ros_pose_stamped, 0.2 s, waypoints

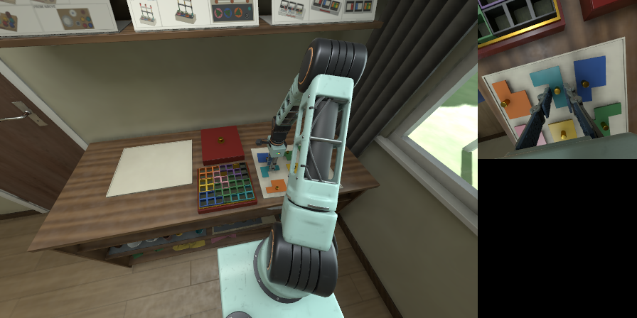R 489 -145 45, 1 0 -100, 100 -4 1, 29. Base. Camera -4 121 734, 63 -12 -77, -18 -98 0
pose: {position: {x: 0.4888, y: -0.1449, z: 0.0453}, orientation: {x: 0.720, y: 0.694, z: 0.002, w: 0.003}}
gripper: {position: 0.0291}
base: {forward: 0.0000, left: 0.0000, turn_left: 0.000}

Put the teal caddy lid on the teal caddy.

pose: {position: {x: 0.4888, y: -0.1448, z: 0.0455}, orientation: {x: 0.720, y: 0.694, z: 0.002, w: 0.003}}
gripper: {position: 0.0001}
